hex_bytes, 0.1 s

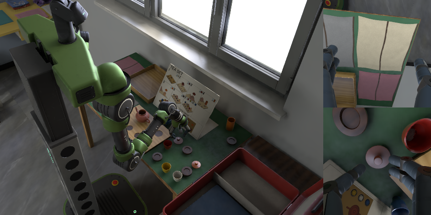R 103 1281 1115, 0 100 0, -99 0 -10, 39, tips 0 -28 145, 12 28 147, -12 28 147. L -518 1114 1598, 0 100 0, -65 0 76, 126, tips 0 75 145, 12 -74 147, -12 -74 147. Base. Camera 1338, 0 69 73, 100 0 0

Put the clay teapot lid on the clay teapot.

7FE804843800800800B2C80080C7F88007ED7F88007ED7F8800800800800800800000800800800800800800800800800800800800
